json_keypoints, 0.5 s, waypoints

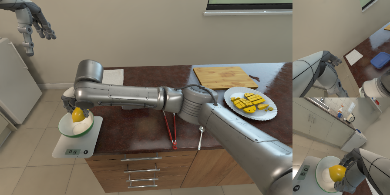R 565 253 146, 0 0 -100, 45 90 -1, 48, tips 13 18 134, 25 80 135, 6 83 135, -11 78 132. L 608 293 424, 0 0 -100, -100 0 0, 104, tips 9 10 133, 25 -112 135, 6 -113 135, -11 -113 131. Camera 139 -1 614, 73 -4 -68, -6 -100 0
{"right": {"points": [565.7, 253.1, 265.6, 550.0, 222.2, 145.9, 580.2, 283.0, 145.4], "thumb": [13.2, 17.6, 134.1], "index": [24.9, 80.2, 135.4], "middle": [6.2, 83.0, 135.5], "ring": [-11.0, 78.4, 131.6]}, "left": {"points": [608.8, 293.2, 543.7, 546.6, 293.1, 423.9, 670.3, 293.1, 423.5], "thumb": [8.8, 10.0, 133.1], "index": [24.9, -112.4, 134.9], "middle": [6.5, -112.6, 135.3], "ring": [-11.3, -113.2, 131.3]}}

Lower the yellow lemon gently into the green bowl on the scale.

{"right": {"points": [560.1, 280.6, 251.6, 549.5, 256.9, 131.5, 572.0, 304.8, 131.8], "thumb": [13.2, 38.6, 130.1], "index": [23.8, 69.4, 133.3], "middle": [6.1, 75.8, 133.7], "ring": [-10.9, 76.0, 130.4]}, "left": {"points": [608.9, 292.0, 544.0, 546.8, 291.9, 424.1, 670.5, 291.9, 423.9]}}
